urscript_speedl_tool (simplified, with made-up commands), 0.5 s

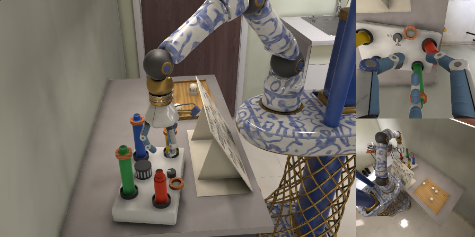R -56 536 738, 0 100 0, -47 0 -88, 44, tips 0 -31 147, 26 15 146, -25 15 147. Base. Camera 1552, -2 51 86, 100 3 0

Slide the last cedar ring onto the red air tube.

speedl(in_tool([0.016, -0.035, 0.129, 0.00, 0.00, 0.64]), a=5)
rq_move(153)
set_thumb([0.000, 0.000, 0.000])
set_index([0.000, 0.000, 0.000])
set_middle([0.000, 0.000, 0.000])
set_base([0.000, 0.000, 0.000])
